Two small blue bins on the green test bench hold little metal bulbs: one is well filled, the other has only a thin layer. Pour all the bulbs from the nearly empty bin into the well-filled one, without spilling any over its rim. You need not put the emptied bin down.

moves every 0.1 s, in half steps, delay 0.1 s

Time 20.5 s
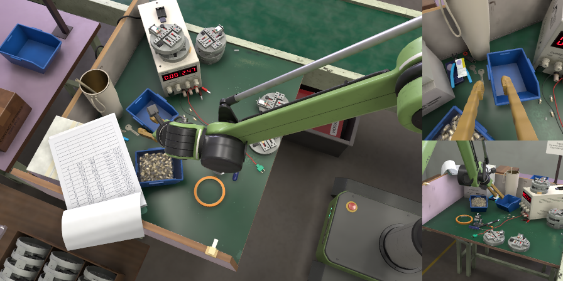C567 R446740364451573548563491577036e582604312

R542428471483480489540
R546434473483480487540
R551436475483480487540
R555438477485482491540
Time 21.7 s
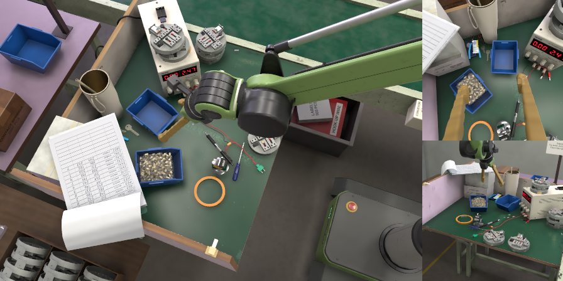C567 R468713354454586521543500590096e611576311

hold
hold
hold
hold
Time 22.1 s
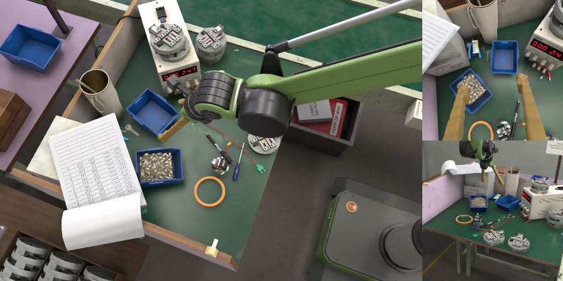C567 R468713354454586522543500590096e611576311

hold
hold
hold
hold
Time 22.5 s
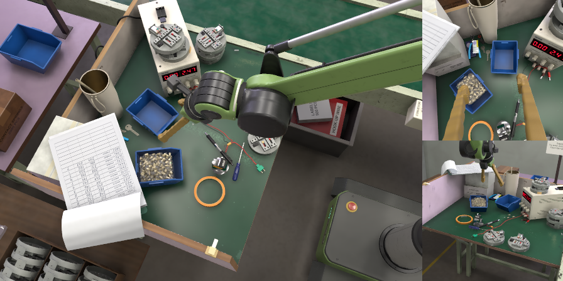C567 R468713354454586522543500590096e611576311

done
